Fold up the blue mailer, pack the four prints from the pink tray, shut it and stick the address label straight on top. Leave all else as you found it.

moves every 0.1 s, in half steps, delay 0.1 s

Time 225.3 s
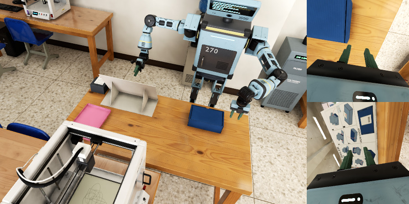C544 R476777615470517406505598516034e504695692 L650769496500600500595500469040e713713539

B499466502
B499464502
B499462502
B499461503
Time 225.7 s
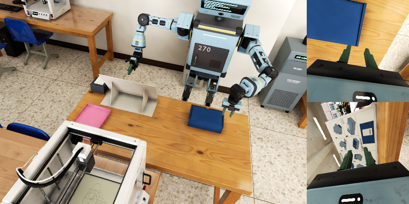C544 R463777620470517406505598517034e489695697 L636769501500600500595500469040e699713545

B499461503
B499462502
B499463502
B499463502
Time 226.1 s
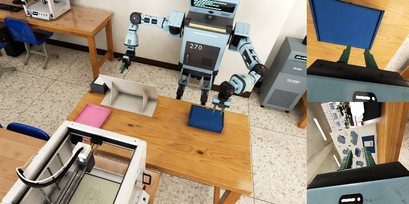C544 R449777624471517406505598517034e477695700 L623769506500600500595500470040e688713550

B499464503
B499466502
B500468502
B500471502
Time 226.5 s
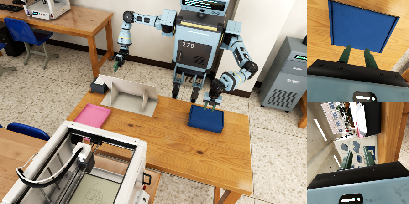C544 R433777628472517406505598517034e459695705 L608769512500600500596500471040e671713556

B499474502
B499477501
B499481501
B500485501
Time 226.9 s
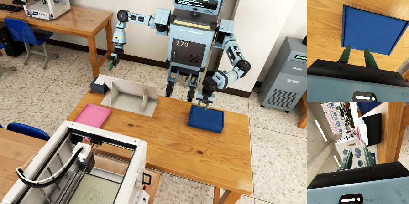C544 R422777631472517405505598517034e449695708 L599769516500600500596500471040e662713560

B500489501
B500492500
hold
hold
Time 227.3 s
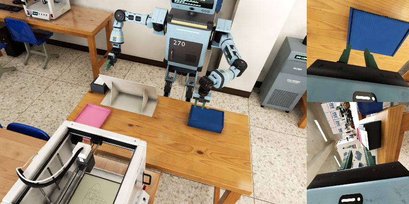C544 R418777631473517405505598517034e446695709 L595769517500600500596500471040e659713561

hold
hold
hold
hold
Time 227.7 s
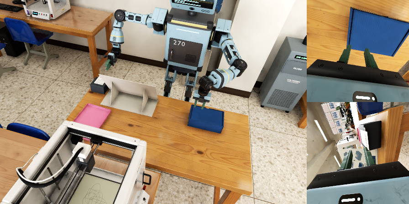C544 R419777632472517405505598517034e446695709 L595769517500600500596500471040e659713561

R496520487
R494540473
R493550464
R490546466500500500500
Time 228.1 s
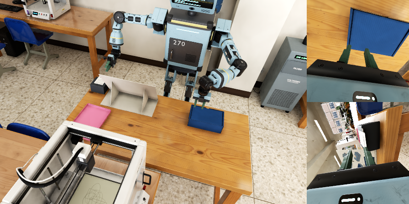C544 R418782628473517405505599517034e443701701 L595769517500600500596500471040e659713561

R489534464
R491520463
R491510463e499518484
R489504466
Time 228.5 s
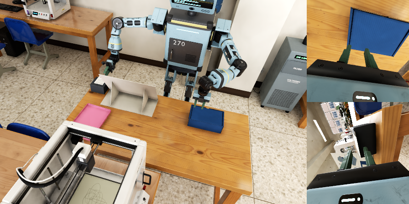C544 R415789620473517405505599516034e442707693 L595769517500600500596500471040e659713561

R494502481
R498500492
hold
R500500500500500500495
